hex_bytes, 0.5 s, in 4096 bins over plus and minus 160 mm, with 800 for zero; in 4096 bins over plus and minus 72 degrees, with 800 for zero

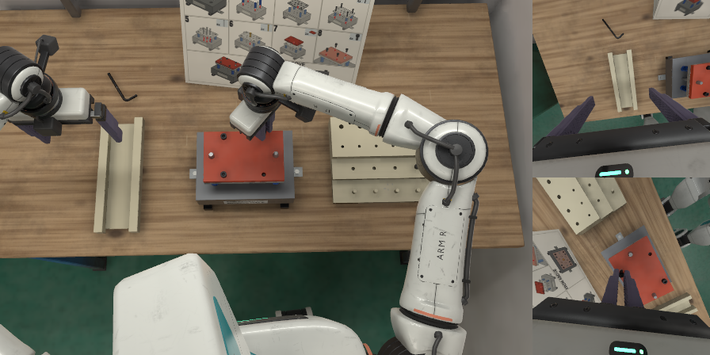R -1 920 335, 1 100 -1, -62 0 -78, 12. L -352 866 305, 0 100 0, 100 0 2, 128. Base. Camera 1104, 1 97 25, 100 -1 0

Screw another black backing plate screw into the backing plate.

7FC806820800800800EDF800800800800800800007800800800
